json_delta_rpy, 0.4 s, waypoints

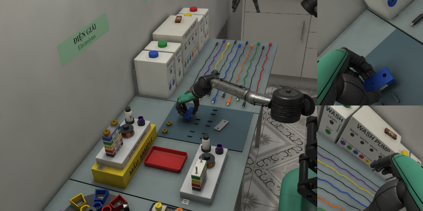R 518 -298 339, 0 0 -100, 100 0 0, 96, tips 15 -12 123, 21 106 124, 4 106 125, -13 107 122, -28 104 102. L 667 232 56, -1 -5 -100, -98 21 0, 25, tips 16 -27 124, 21 -67 126, 4 -66 125, -13 -64 122, -27 -63 109. Base. Camera 292 1412 929, 34 -76 -56, -93 -35 -8

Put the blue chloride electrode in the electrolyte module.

{"right": {"position": {"x": -0.2, "y": 0.5, "z": 0.2}}, "left": {"position": {"x": -38.5, "y": 103.5, "z": 38.7}, "rotation": {"roll": 0.1, "pitch": -0.1, "yaw": 1.7}, "grip": 0.10, "thumb": {"thumb_x": 0.1, "thumb_y": -20.4, "thumb_z": -6.1}, "index": {"index_x": -0.9, "index_y": 14.2, "index_z": -4.1}, "middle": {"middle_x": 0.3, "middle_y": 4.4, "middle_z": -1.8}, "ring": {"ring_x": 0.3, "ring_y": 3.9, "ring_z": -1.1}, "little": {"little_x": 0.1, "little_y": 0.1, "little_z": 0.0}}, "base": {"forward": 0.2, "left": 0.1, "turn_left": 0.0}}
